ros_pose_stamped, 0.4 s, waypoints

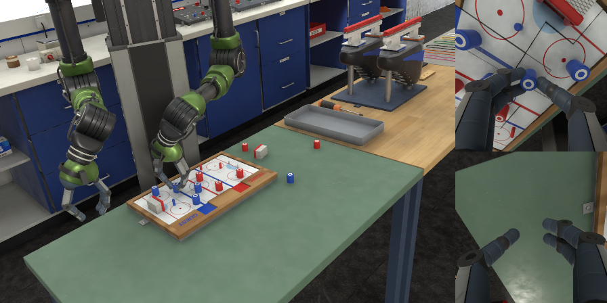R 411 -258 101, 0 0 -100, -30 95 0, 31, tips 0 -25 146, 12 23 147, -12 24 147. L 287 -25 46, 2 5 -100, -56 -82 -5, 11, tips 0 14 145, 12 -16 146, -12 -12 146. Base. Camera 1386 -126 693, -86 21 -46, 29 95 -10
right_pose: {position: {x: 0.4111, y: -0.2581, z: 0.1013}, orientation: {x: 0.154, y: -0.988, z: 0.000, w: 0.001}}
right_gripper: {position: 0.0310}
right_thumb: {thumb_x: 0.0000, thumb_y: -0.0246, thumb_z: 0.1456}
right_index: {index_x: 0.0115, index_y: 0.0234, index_z: 0.1465}
right_middle: {middle_x: -0.0115, middle_y: 0.0236, middle_z: 0.1469}
left_pose: {position: {x: 0.2867, y: -0.0251, z: 0.0458}, orientation: {x: -0.955, y: 0.295, z: -0.001, w: 0.027}}
left_gripper: {position: 0.0111}
left_thumb: {thumb_x: 0.0000, thumb_y: 0.0142, thumb_z: 0.1450}
left_index: {index_x: 0.0115, index_y: -0.0155, index_z: 0.1463}
left_middle: {middle_x: -0.0115, middle_y: -0.0125, middle_z: 0.1456}
base: {forward: 0.0000, left: 0.0000, turn_left: 0.000}

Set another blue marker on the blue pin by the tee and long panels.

right_gripper: {position: 0.0311}
right_thumb: {thumb_x: 0.0000, thumb_y: -0.0247, thumb_z: 0.1455}
right_index: {index_x: 0.0115, index_y: 0.0235, index_z: 0.1465}
right_middle: {middle_x: -0.0115, middle_y: 0.0242, middle_z: 0.1468}
left_pose: {position: {x: 0.2868, y: -0.0256, z: 0.0434}, orientation: {x: -0.955, y: 0.295, z: -0.002, w: 0.027}}
left_gripper: {position: 0.0000}
left_thumb: {thumb_x: 0.0000, thumb_y: 0.0027, thumb_z: 0.1405}
left_index: {index_x: 0.0115, index_y: -0.0027, index_z: 0.1413}
left_middle: {middle_x: -0.0115, middle_y: -0.0075, middle_z: 0.1446}
